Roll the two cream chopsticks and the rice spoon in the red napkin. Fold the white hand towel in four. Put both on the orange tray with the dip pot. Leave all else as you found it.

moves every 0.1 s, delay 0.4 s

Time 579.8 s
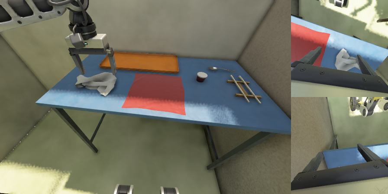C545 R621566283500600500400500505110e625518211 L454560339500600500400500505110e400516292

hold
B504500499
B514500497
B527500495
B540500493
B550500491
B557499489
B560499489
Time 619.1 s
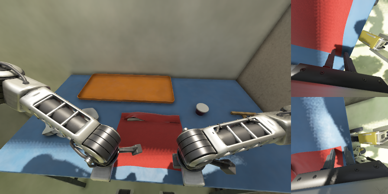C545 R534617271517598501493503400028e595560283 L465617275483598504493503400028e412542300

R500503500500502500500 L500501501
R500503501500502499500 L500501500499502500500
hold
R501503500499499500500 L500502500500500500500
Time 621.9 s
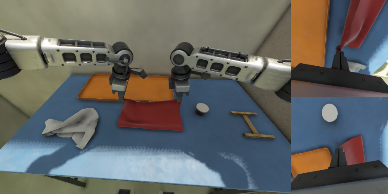C545 R538596340517598500493501400002e585540295 L470596343483598502494501400002e420527304

R501517520 L502516520
R501516519 L502516519
R501513516 L501514516
R500510512 L501511512
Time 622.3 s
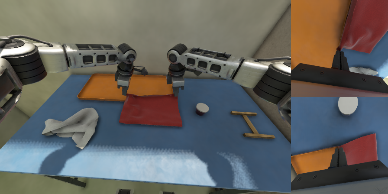C545 R539603353517598501493502400002e576542298 L471603355483598503493502400002e429533306

R500506507 L501505507
hold
hold
hold
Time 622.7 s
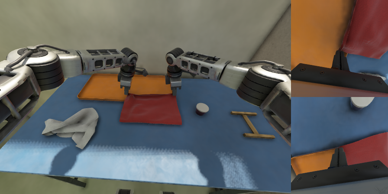C545 R539609360518598501494502400002e569544300 L472609363483598503493502400002e436537307

hold
hold
R500501506 L500501506
R501502512 L501502511
L501502507
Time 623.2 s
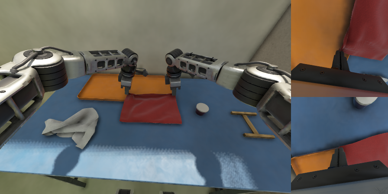C545 R539609361518598501494502400002e568545300 L472609363483598503493502400002e437538307

R500500503
R500499500501500500500
R499500500
L500500501
